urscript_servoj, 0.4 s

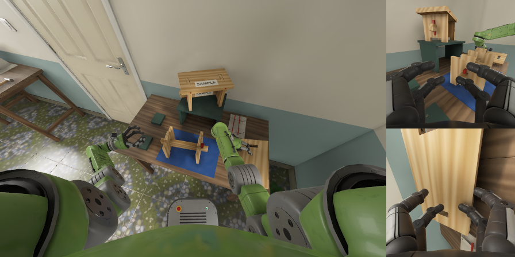R joints -6 -10 63 21 97 119 78, 431 -327 64, -23 -70 -67, 21 64 -74, 86, tips 18 -51 147, 18 51 146, -18 24 146, -18 -23 146. L joints 46 21 13 37 138 -142 34, 506 302 174, 42 -91 0, -91 -42 0, 56, tips 18 36 136, 18 -36 136, -18 -19 143, -18 19 144. Torso joints 782. Base. Camera 104 2 837, 55 -1 -83, -1 -100 0
servoj([-0.1111, -0.1781, 1.1046, 0.3705, 1.6925, 2.0802, 1.3636]) # right
rq_move(81) # right
set_thumb([0.018, -0.051, 0.147]) # right
set_index([0.018, 0.051, 0.146]) # right
set_middle([-0.018, 0.024, 0.146]) # right
set_ring([-0.018, -0.023, 0.146]) # right
servoj([0.8041, 0.3659, 0.2214, 0.6404, 2.4100, -2.4750, 0.5997]) # left
rq_move(143) # left
set_thumb([0.018, 0.036, 0.136]) # left
set_index([0.018, -0.036, 0.136]) # left
set_middle([-0.018, -0.019, 0.143]) # left
set_ring([-0.018, 0.019, 0.144]) # left
set_torso([0.782])
set_base([0.000, 0.000, 0.0000])

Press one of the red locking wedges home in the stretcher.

servoj([-0.1676, -0.4040, 1.3382, 0.4669, 1.7685, 2.0541, 1.1064]) # right
rq_move(109) # right
set_index([0.018, 0.043, 0.146]) # right
set_middle([-0.018, 0.031, 0.147]) # right
servoj([0.7571, 0.5621, 0.0993, 0.5192, 2.3917, -2.5909, 0.3679]) # left
rq_move(142) # left
set_thumb([0.018, 0.035, 0.136]) # left
set_middle([-0.018, -0.020, 0.144]) # left
set_ring([-0.018, 0.021, 0.145]) # left
set_base([0.000, 0.000, -0.0009])
